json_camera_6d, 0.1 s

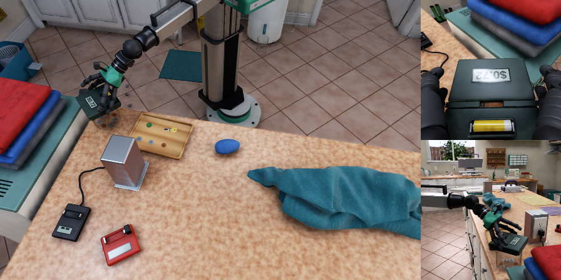R -457 -165 1097, -66 73 18, -60 -65 46, 126, tips 18 -79 144, 18 81 142, -18 81 142, -18 -81 142. Camera 949, -1 -57 -82
{"arm": {"position": [-0.457, -0.165, 1.097], "rotation": [-0.456, -0.197, -0.868, -0.598, -0.654, 0.463], "gripper": 0.126, "thumb": [0.018, -0.079, 0.144], "index": [0.018, 0.081, 0.142], "middle": [-0.018, 0.081, 0.142], "ring": [-0.018, -0.081, 0.142]}}

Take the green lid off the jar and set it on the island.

{"arm": {"position": [-0.457, -0.165, 1.097], "rotation": [-0.456, -0.197, -0.868, -0.598, -0.655, 0.463], "gripper": 0.126, "thumb": [0.018, -0.070, 0.147], "index": [0.018, 0.069, 0.147], "middle": [-0.018, 0.074, 0.146], "ring": [-0.018, -0.069, 0.147]}}
